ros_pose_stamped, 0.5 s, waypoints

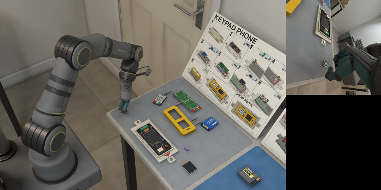R 382 85 875, -23 13 -97, -64 -77 5, 14, tips 14 21 90, 14 58 91, 6 36 62. Base. Camera -45 -696 1843, 39 58 -71, 81 -58 -3
pose: {position: {x: 0.3816, y: 0.0853, z: 0.8753}, orientation: {x: -0.931, y: 0.341, z: 0.130, w: 0.020}}
gripper: {position: 0.0137}
thumb: {thumb_x: 0.0144, thumb_y: 0.0209, thumb_z: 0.0904}
index: {index_x: 0.0142, index_y: 0.0581, index_z: 0.0912}
middle: {middle_x: 0.0056, middle_y: 0.0364, middle_z: 0.0620}
base: {forward: 0.0000, left: 0.0000, turn_left: 0.000}

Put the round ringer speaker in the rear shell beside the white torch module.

pose: {position: {x: 0.3869, y: 0.0809, z: 0.8541}, orientation: {x: -0.931, y: 0.340, z: 0.130, w: 0.023}}
gripper: {position: 0.0139}
thumb: {thumb_x: 0.0136, thumb_y: 0.0204, thumb_z: 0.0904}
index: {index_x: 0.0142, index_y: 0.0582, index_z: 0.0912}
middle: {middle_x: 0.0056, middle_y: 0.0364, middle_z: 0.0622}
base: {forward: 0.0001, left: -0.0004, turn_left: 0.001}
